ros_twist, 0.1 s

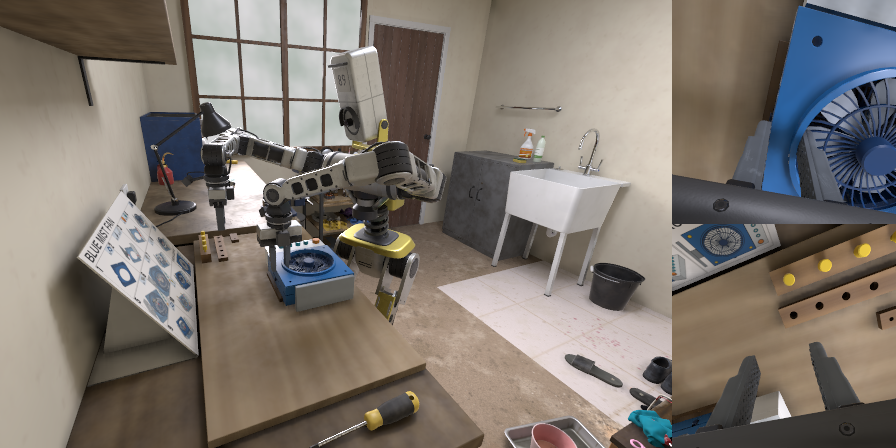R 440 -275 150, 0 0 -100, -62 -79 0, 46. L 438 -31 85, 1 -1 -100, -86 50 -1, 25. Base. Camera 990 535 514, -77 -53 -36, -58 82 3

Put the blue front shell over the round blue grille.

right_twist: {linear: {x: 0.000, y: 0.000, z: 0.000}, angular: {x: 0.00, y: 0.00, z: 0.00}}
right_gripper: {position: 0.046}
left_twist: {linear: {x: -0.004, y: 0.000, z: -0.002}, angular: {x: 0.00, y: 0.00, z: 0.00}}
left_gripper: {position: 0.011}
cmd_vel: {linear: {x: 0.000, y: 0.000}, angular: {z: 0.00}}
